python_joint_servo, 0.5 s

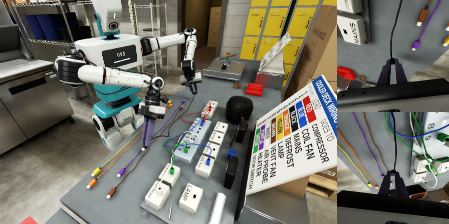R joints 101 15 -113 86 81 -93 -17, 531 -169 104, 20 -47 -86, 97 1 22, 15. L joints 109 56 -126 118 81 -97 7, 365 393 83, -11 49 -86, -80 -56 -22, 15. Torso joints 384. Base. Camera 971 -449 599, -60 58 -55, 71 71 -3
right.servo_j([1.762, 0.260, -1.967, 1.504, 1.411, -1.632, -0.299])
right.gripper.move(0.015)
left.servo_j([1.908, 0.986, -2.194, 2.053, 1.412, -1.690, 0.124])
left.gripper.move(0.015)
torso.move(0.384)
base.move(0.000, 0.000, 0.000)

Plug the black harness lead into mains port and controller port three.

right.servo_j([1.794, 0.257, -1.812, 1.530, 1.463, -1.580, 0.019])
right.gripper.move(0.000)
left.servo_j([2.004, 1.121, -2.101, 2.101, 1.409, -1.623, 0.317])
left.gripper.move(0.000)
torso.move(0.389)
